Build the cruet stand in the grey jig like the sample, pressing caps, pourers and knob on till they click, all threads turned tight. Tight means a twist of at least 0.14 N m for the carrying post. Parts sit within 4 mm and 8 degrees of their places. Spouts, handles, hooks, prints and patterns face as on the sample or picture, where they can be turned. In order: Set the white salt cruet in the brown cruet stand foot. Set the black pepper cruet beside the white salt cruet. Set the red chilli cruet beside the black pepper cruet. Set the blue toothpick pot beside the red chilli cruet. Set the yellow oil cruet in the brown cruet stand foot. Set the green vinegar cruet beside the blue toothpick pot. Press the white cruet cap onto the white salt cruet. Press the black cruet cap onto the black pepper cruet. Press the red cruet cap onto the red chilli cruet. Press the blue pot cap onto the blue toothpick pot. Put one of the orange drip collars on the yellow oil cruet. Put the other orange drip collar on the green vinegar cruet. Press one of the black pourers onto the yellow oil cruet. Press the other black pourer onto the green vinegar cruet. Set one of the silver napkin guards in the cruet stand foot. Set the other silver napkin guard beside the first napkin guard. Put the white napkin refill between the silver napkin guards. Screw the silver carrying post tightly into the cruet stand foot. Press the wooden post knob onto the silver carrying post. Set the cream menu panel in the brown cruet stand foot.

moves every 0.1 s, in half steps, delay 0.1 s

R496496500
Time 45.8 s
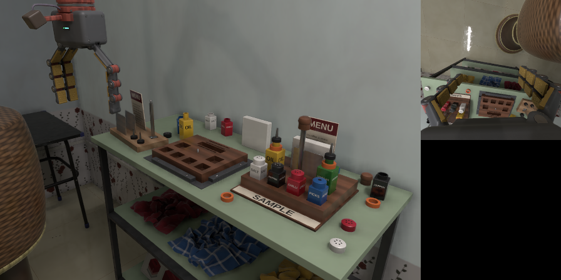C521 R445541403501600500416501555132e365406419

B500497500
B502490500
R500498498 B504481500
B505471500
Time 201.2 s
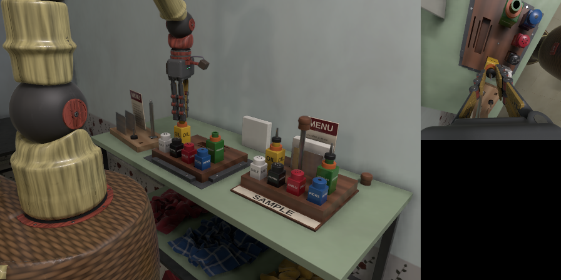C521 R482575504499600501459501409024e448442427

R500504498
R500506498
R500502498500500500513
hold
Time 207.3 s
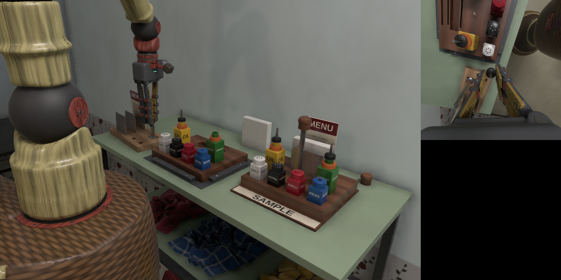C521 R458576499499600502449501414024e439440422

R588472439498508498500
R592474443498508498500
R594476447498508498500
R598476451498508498500
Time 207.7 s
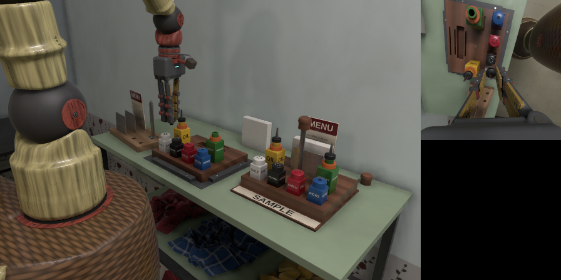C521 R477571487499600501444501417024e442437412

R602480457498506498500
R601484463498506498500
R591490471498508498500
R577496479500506498500
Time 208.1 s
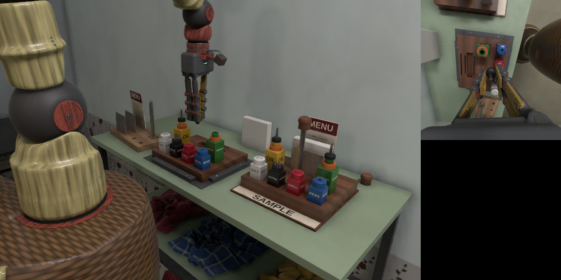C521 R500567478499600501439500421024e448437410

R554502488500504498500
R534506493
R514504496
R504500498500500498500
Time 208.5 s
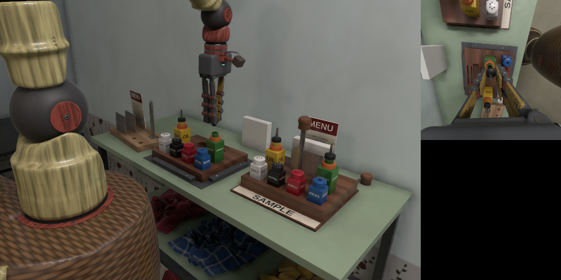C521 R508568476500600501437500422024e452438411

hold
hold
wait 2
R498498498
R498498498
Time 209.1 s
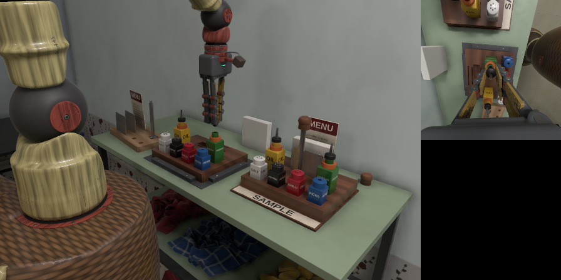C521 R508568476500600501437501422024e452438412

hold
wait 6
R502508498
R504520500
R502522500
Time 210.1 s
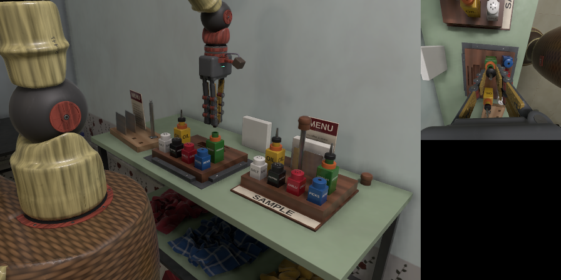C521 R508570476500600501437501422024e452438412

R500516498
R498512496
R500510496
R500504498
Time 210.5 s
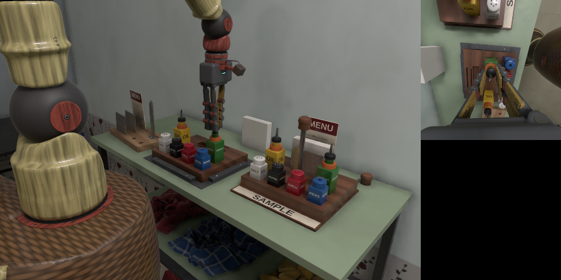C521 R509574476500600501437501422024e454440414

hold
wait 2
R500498498
R500500498
R500512498
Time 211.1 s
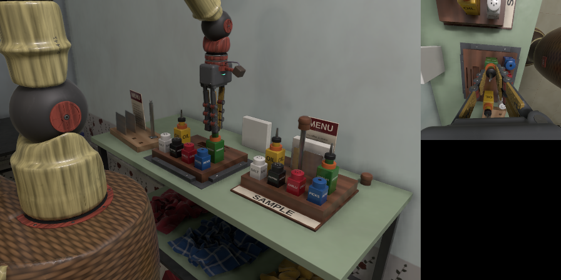C521 R509575477500600501437501422024e455440414

R498522498
R498526496
R498532496
R498538496
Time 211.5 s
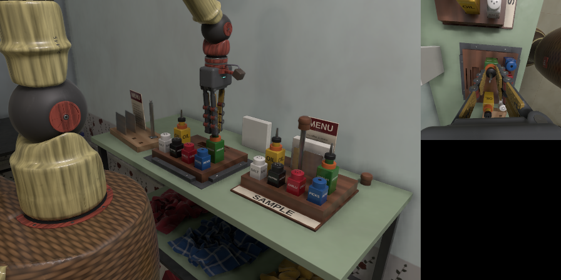C521 R509577477501600501437501422024e456441416

R498540496500500502500
R498542494
hold
hold
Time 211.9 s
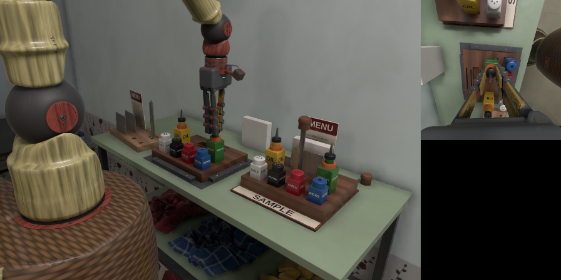C521 R509577477501600502437502422024e456441416

R498522496
R498504496
R498494498
R498486496
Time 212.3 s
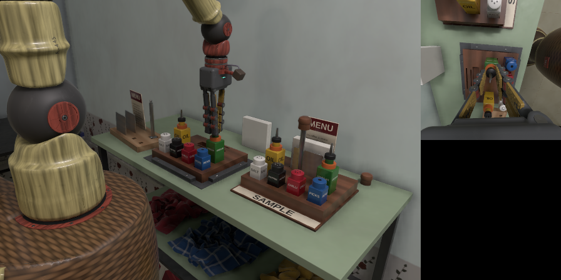C521 R509577477501600501437501422024e456441416

hold
R498488494
hold
hold
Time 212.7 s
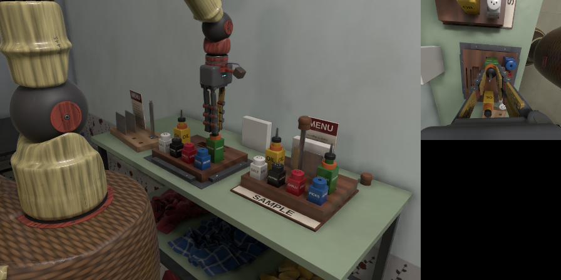C521 R509575477500600501437501422024e455440415

hold
hold
hold
R500500496
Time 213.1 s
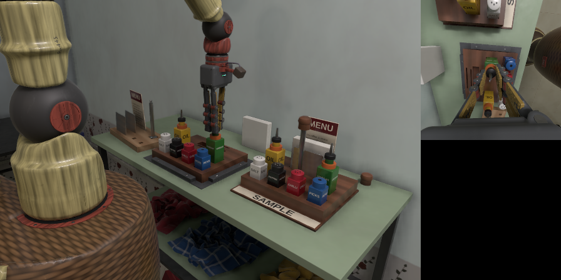C521 R509575477500600501437501422024e455440415

R500504496
R500506496
R500504498500500500513
hold
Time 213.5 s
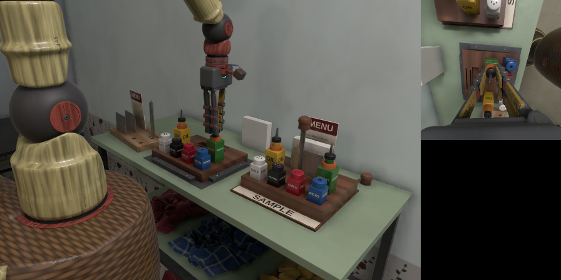C521 R509577476500600501437501422024e455441415

hold
hold
hold
hold
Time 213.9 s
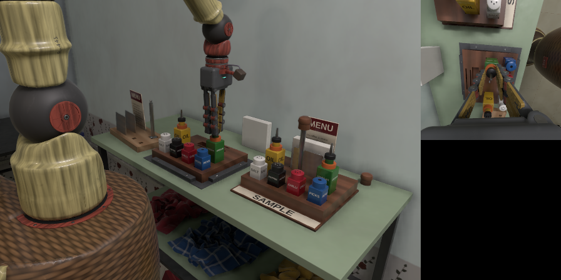C521 R509577476500600501437501422029e455441415

hold
hold
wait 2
R498480496
R496460498
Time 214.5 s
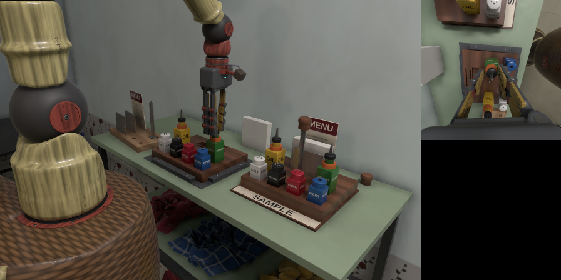C521 R509577476500600501437501422037e456441415

R488438502500502500500
R472430507500504500500
R445434516498506502500
R421446527498506502483
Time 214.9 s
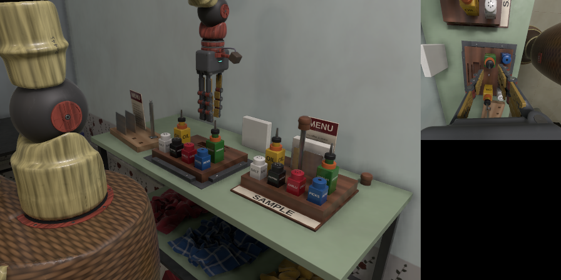C521 R505564478500600501436501423037e450437410

R407464537498506502500
R402480543498506504500
R402494549
R404502551500504504500
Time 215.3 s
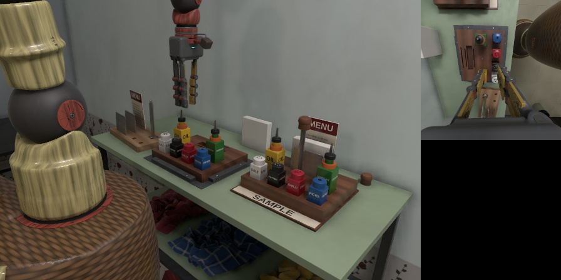C521 R485557486499600499432499426029e443435407

R406508553500506504500
R410510557500506504500
R412516561500506504500
R414518563500506504500
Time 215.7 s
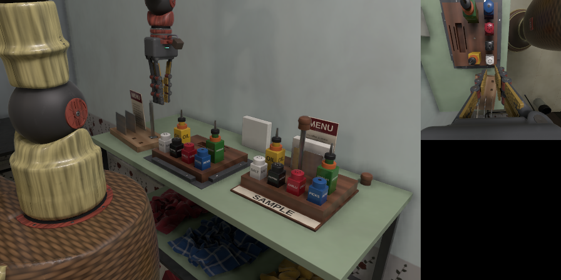C521 R463560500498600498429497429020e439437416

R416522563500506504500
R420524565500506502500
R422526569500506502500
R423528573500506504500
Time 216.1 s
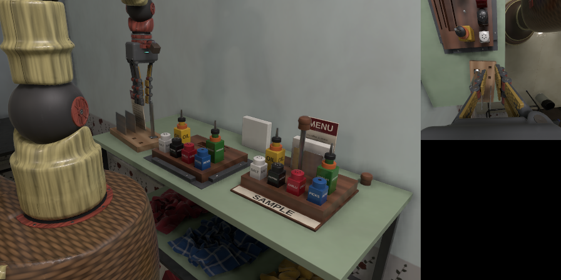C521 R447565513497600496427495432020e437439425

R427532574500506504500
R431534574500506504500
R433534578502506502500
R437536578502506502500
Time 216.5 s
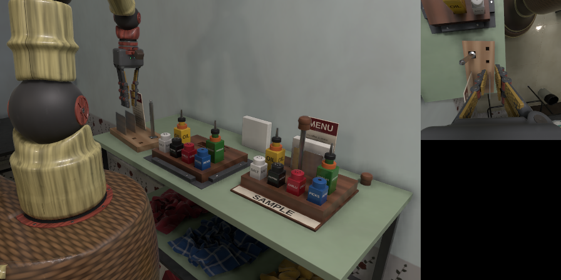C521 R430572531495600495423493436020e432448445

R448536570
R460532559500504504500
R475524539
R487518522502502502500
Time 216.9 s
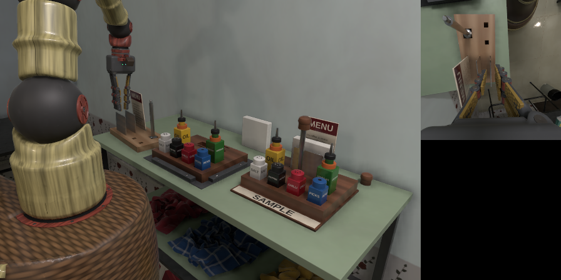C521 R420580544494600494422491438020e429457457

R496508508
R500502500
hold
hold
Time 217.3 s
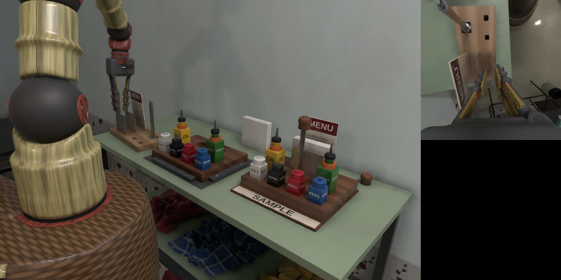C521 R420581546494600495422492439020e428458458

hold
R496510496502502498500
R492522494504502496500
R492532492504500496500
R496532496504500498480
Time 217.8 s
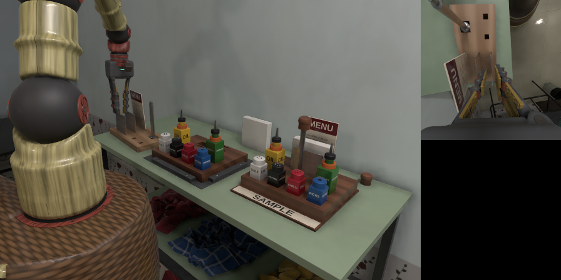C521 R419584545495600496421494439020e428459459

R500526496
R502514496500500500500
R500504496
hold
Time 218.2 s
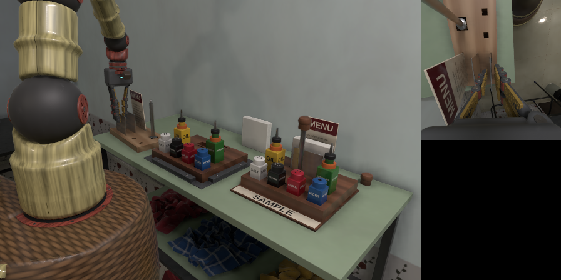C521 R419590545496600497421495439011e427461460

hold
hold
hold
R502496498
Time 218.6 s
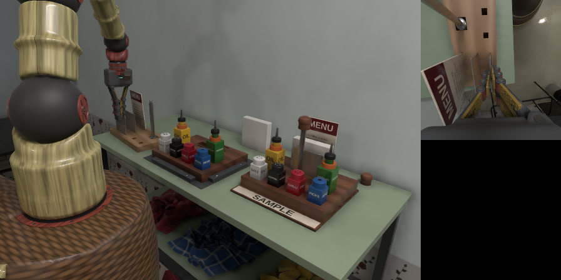C521 R418590545496600497421495439002e427461460

hold
R502494496
R502494496
hold
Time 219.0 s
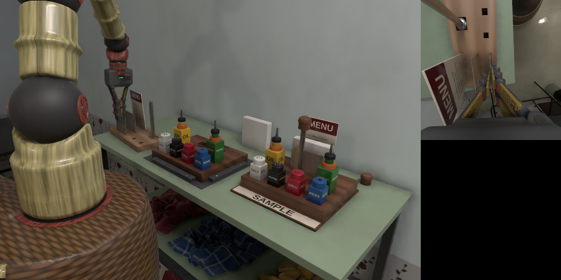C521 R419590545496600497421495439002e427461460

hold
R502490498
R502480498
R502470500
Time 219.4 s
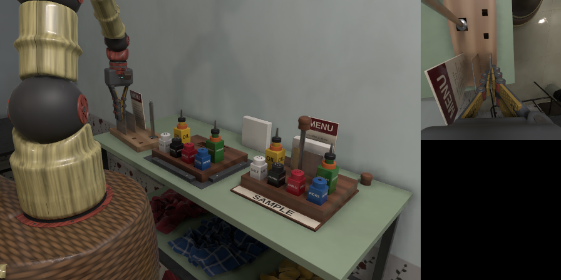C521 R419589545496600497421495439002e427461460

R502460498
R504440498
R506418498502498500500
R514400496
